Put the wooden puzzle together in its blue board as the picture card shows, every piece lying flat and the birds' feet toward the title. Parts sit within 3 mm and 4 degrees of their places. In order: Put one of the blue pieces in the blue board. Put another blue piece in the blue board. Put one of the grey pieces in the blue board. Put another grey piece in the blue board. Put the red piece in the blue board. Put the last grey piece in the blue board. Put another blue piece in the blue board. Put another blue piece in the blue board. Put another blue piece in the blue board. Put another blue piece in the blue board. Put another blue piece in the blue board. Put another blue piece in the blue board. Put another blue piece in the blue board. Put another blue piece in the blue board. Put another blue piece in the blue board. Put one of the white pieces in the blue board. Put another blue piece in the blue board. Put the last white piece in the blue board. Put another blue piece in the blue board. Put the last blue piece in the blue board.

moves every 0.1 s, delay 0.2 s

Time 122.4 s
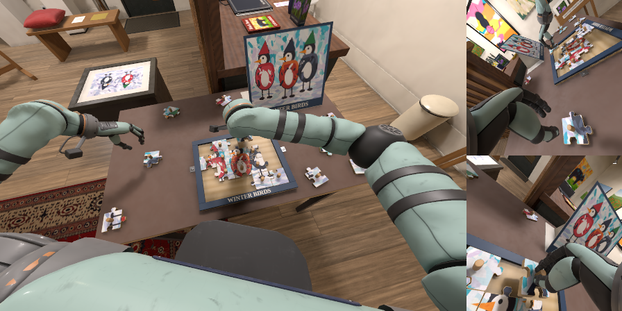C560 R500614336500600500526500596004t513532604i520547606m505548605e562570292 L412604320500600500423500436026t513480605i520442606m505441606e361566241

R496519499
R499513499
R499505500
R498501500
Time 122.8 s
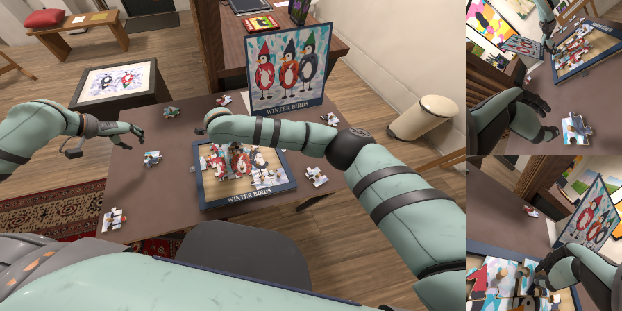C560 R494619335500600500537500593004t513531605i520547606m505548605e554573292 L412604320500600500423500436026t513480605i520442606m505441606e361565241

hold
hold
Rt500510497
R499501501
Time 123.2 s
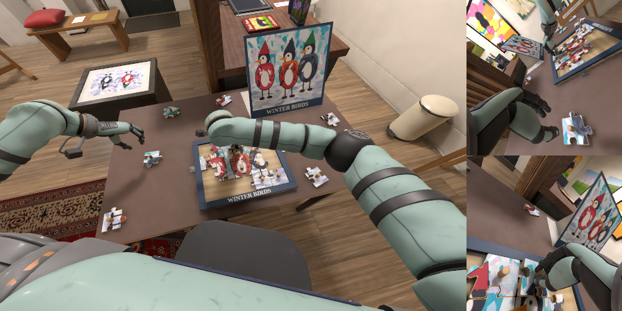C560 R494620335500600500537500593004t513531605i520547606m505548605e554574292 L412604320500600500423500436026t513480605i520442606m505441606e361565241

hold
R498501501
R498501500
hold
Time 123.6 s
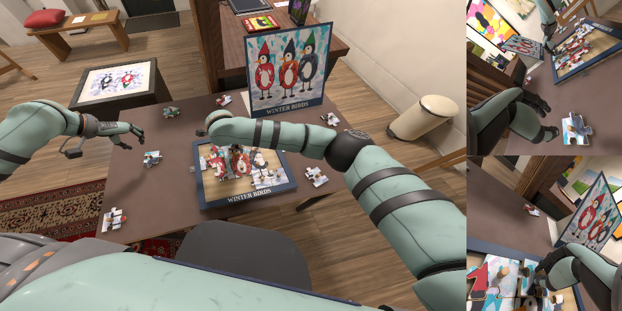C560 R494620335500600500537500593004t512532605i520547606m505549605e554574292 L412604320500600500423500436026t513480605i520442606m505441606e361565241

hold
R499503500501497499500
R499505500501495499500
R499505500
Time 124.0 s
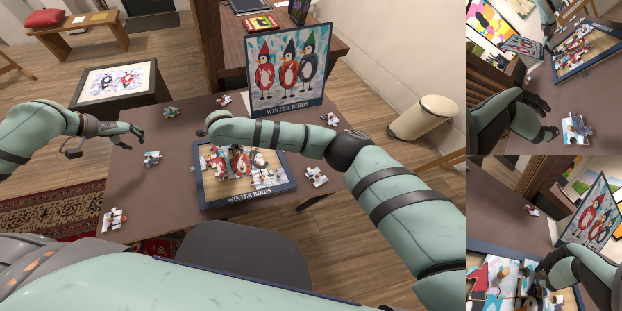C560 R494620335500600500536500593004t512532605i520547606m505549605e554574292 L412604320500600500423500436026t513480605i520442606m505441606e361565241

R499505500501499500500
R498505500
R498505500
R499505500
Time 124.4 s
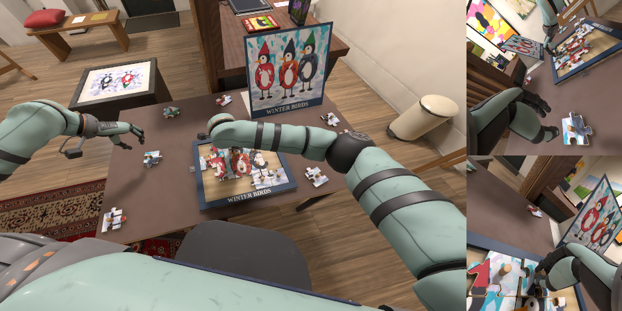C560 R494622335500600501532499595004t512532605i520547606m505549605e555575291 L412604320500600500423500436026t513480605i520442606m505441606e361565241

R499505500
R498504500
R498502499
hold
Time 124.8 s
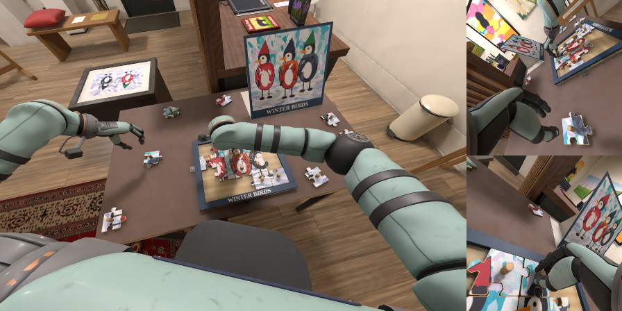C560 R494624335500600501533499595004t512532605i520547606m505549605e555576291 L412604320500600500423500436026t513480605i520442606m505441606e361565241

hold
hold
R498501500500499500500t501507498i499496499m500497499
Rt500502500i500499500m500499500
R499501500t500499500i500501500m500501500
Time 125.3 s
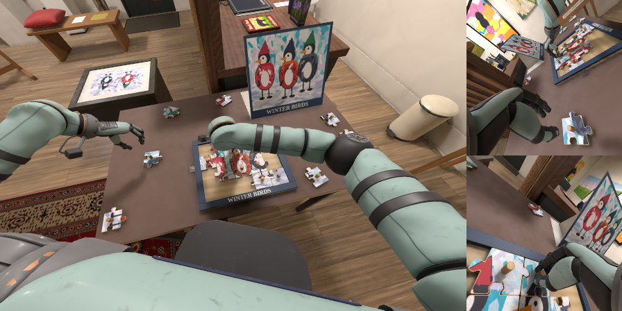C560 R494624335500600502532498595004t512532605i520547606m505549605e554576291 L412604320500600500423500436026t513480605i520442606m505441606e361565241

Rt500499500i500501500m500501500
R499500500t500498500i500502500m500502500
R498498500t500498500i500503500m500503500
R498490500t500494499i500506499m500506499
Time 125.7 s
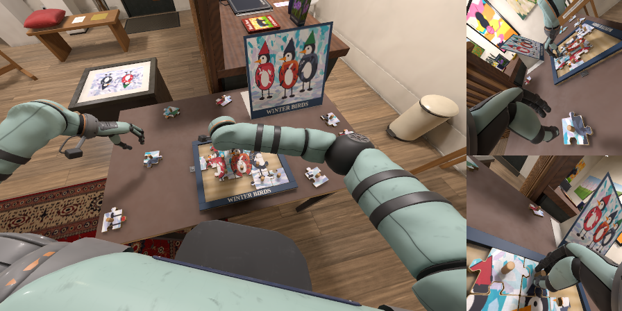C560 R494624335500600501532499595007t512530605i520548606m504550606e555576291 L412604320500600500423500436026t513480605i520442606m505441606e361565241

R500482500500501499500t501490499i500510499m500509499
R508478500500503499500t501492500i500508500m501506500
R518479500500506500500
R533488501499510500500
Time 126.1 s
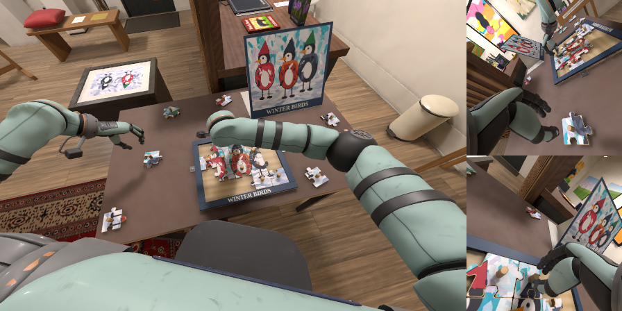C560 R495618335501600501533498594022t512522605i520556605m505558605e555574292 L412604320500600500423500436026t513480605i520442606m505441606e361565241

R547496503499514500500
R554500503500517500500
R558501502500518500500
R560501502500518500500
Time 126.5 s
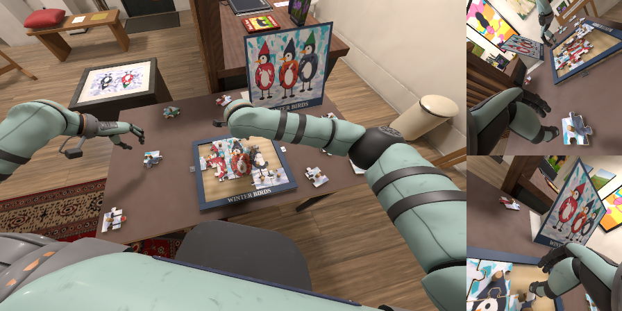C560 R512613336500600501548499587027t513519605i520559606m505559605e566571292 L412604320500600500423500436026t513480605i520442606m505441606e361566241

R561501502499518499500
R561501501499518499500
R560501502500518499500
R559501502500519499500
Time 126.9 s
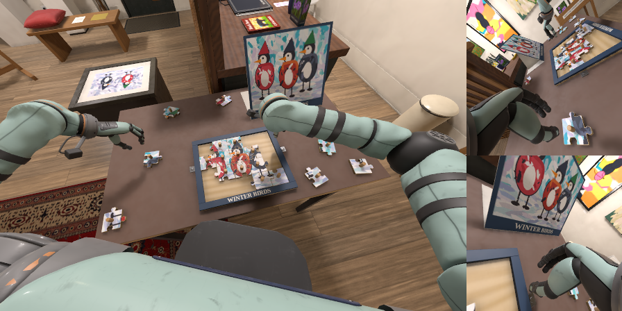C560 R539614337500600501570500571027t513519605i520559606m505559605e583569287 L412604320500600500423500436026t513480605i520442606m505441606e360566241

R559500502499519500500
R559500502499518500500
R559500501500518499500
R559500501500518499500
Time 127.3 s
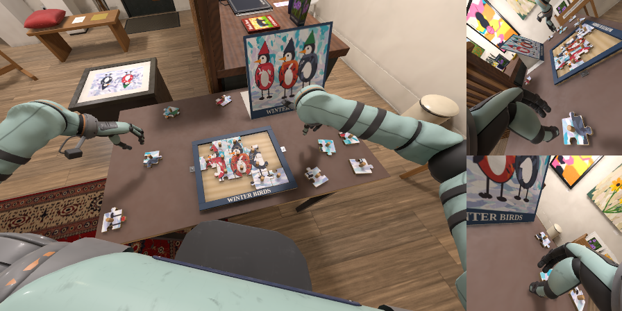C560 R566614339499600500587500549027t513519605i520559606m505559605e597565279 L411604320500600500423500436026t513480605i520442606m505441606e360566241

R559500502500518500500
R554500501500516500500
R547500501500514499500
R533502501500510499500
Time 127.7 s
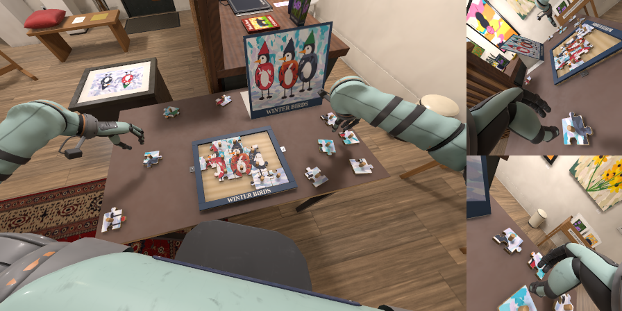C560 R593614340499600500597501523027t513519605i520559606m505559605e605563272 L411604320500600500423500436026t513480605i520442606m505441606e360566241

R519505500500507499500
R508504499
hold
hold
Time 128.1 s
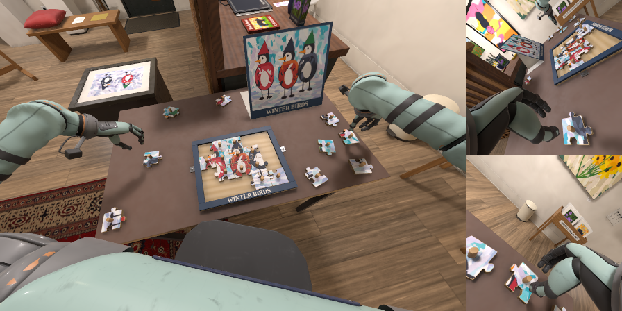C560 R607615341500600500600500509027t513519605i520559606m505559605e608562270 L411604320500600500423500436026t513480605i520442606m505441606e360566240

hold
hold
hold
R497499498
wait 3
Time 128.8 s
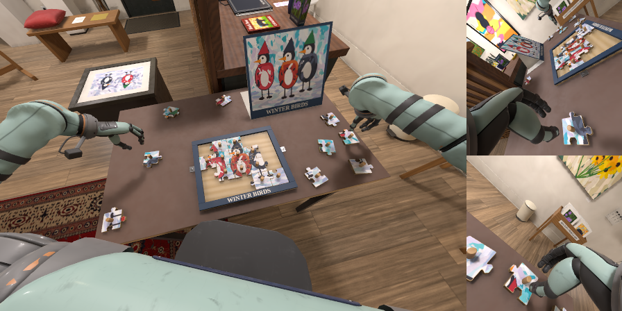C560 R607615341500600500600500509027t513519605i520559606m505559605e608562270 L411604320500600500423500436026t513480605i520442606m505441606e360566240

R499514499
R500527499
R500526499
R499518499
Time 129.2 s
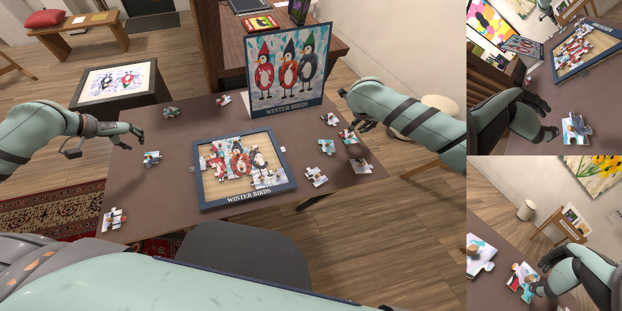C560 R607620341500600500600500509027t513519605i520559606m505559605e608563270 L411604320500600500423500436026t513480605i520442606m505441606e360566241

R497509499
R498503498
hold
hold
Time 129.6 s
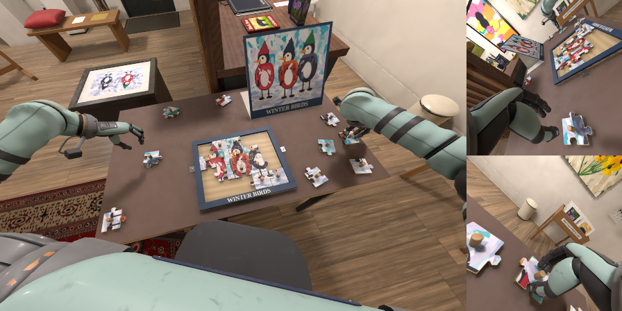C560 R607626341500600500600500509027t513519605i520559606m505559605e606568270 L411604320500600500423500436026t513480605i520442606m505441606e360566240

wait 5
Rt500508500i500494500m500495500
hold
Rt500508500i500494500m500494500
Rt500507500i500494500m500494500
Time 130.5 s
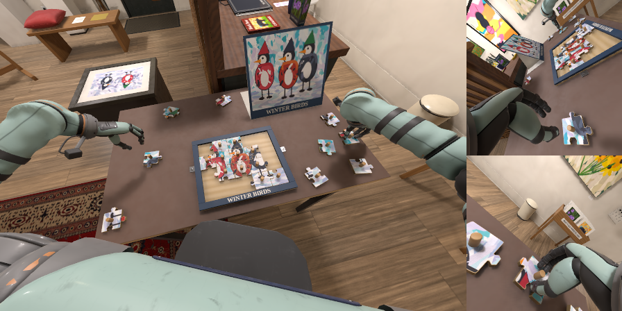C560 R608626341500600500600500509021t513523605i520556606m505557605e606568270 L411604320500600500423500436026t513480605i520442606m505441606e360566241

Rt500506500i500494500m500494500
Rt500507499i500493499m500494499
Rt500502499i500498499m500494499
Rt500506498i499497499m500498499
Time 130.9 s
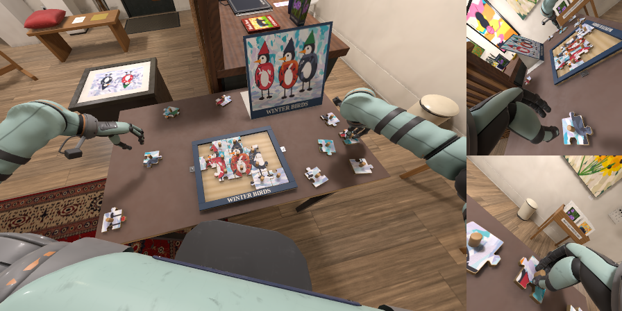C560 R608626341500600500600500509007t513530605i520549606m505550606e606568270 L411604320500600500423500436026t513480605i520442606m505441606e360566240

Rt501511496i499496498m500497498
Rt501512496
Rt501509497i499496499
hold
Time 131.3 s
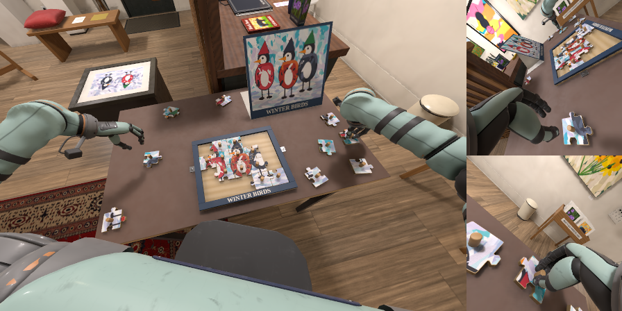C560 R608626341500600500600500509005t513531605i520548605m506549605e606568270 L411604320500600500423500436026t513480605i520442606m505441606e360566240

hold
R499498499m499496498
R499496499i499495498
R498492498t501509497
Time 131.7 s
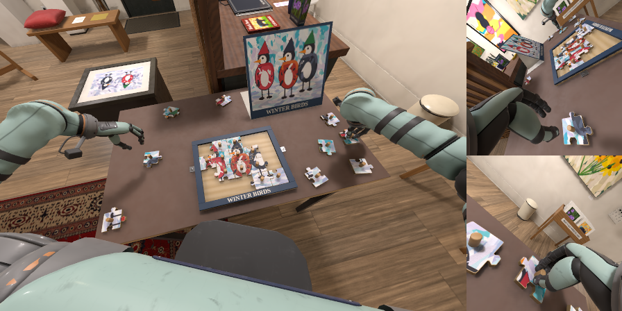C560 R608626341500600500600500509005t513532605i520549606m506549605e606568270 L411604320500600500423500436026t513480605i520442606m505441606e360566240

R496487498
R490479498500496500500
R483474498500490500500
R472479497500482500500t501509497
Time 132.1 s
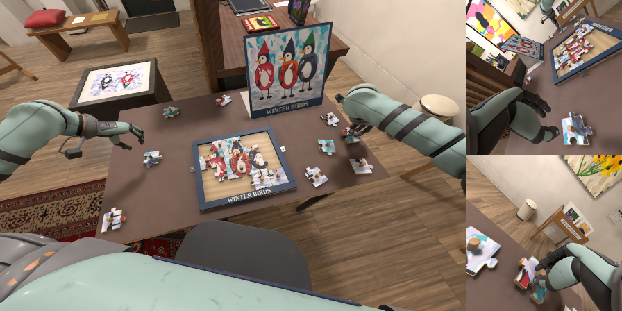C560 R607622340500600500599500510004t513532605i521548605m505549605e607566270 L411604320500600500423500436026t513480605i520442606m505441606e360566240

R461487496500476500500t501510497i498494498m500496498
R455494495500472500500
R451498495499470501500
R450500496499469501500
